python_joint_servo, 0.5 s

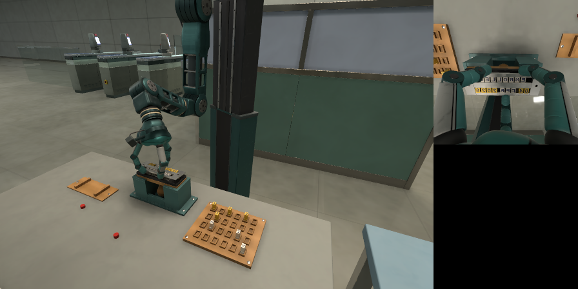R joints -23 -3 122 37 -94 121, 344 184 123, 10 5 -99, 1 -100 -5, 65, tips 0 -38 151, 30 18 151, -43 25 153. Torso joints 813. Base. Camera 526 756 486, -53 -73 -43, -81 58 2
arm.servo_j([-0.395, -0.056, 2.123, 0.652, -1.634, 2.109])
arm.gripper.move(0.065)
arm.move_thumb(0.000, -0.038, 0.151)
arm.move_index(0.030, 0.018, 0.151)
arm.move_middle(-0.043, 0.025, 0.153)
torso.move(0.813)
base.move(0.000, 0.000, 0.000)

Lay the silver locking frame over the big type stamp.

arm.servo_j([-0.399, 0.011, 2.055, 0.651, -1.717, 2.174])
arm.gripper.move(0.050)
arm.move_thumb(0.000, -0.033, 0.151)
arm.move_index(0.022, 0.013, 0.149)
arm.move_middle(-0.026, 0.015, 0.150)
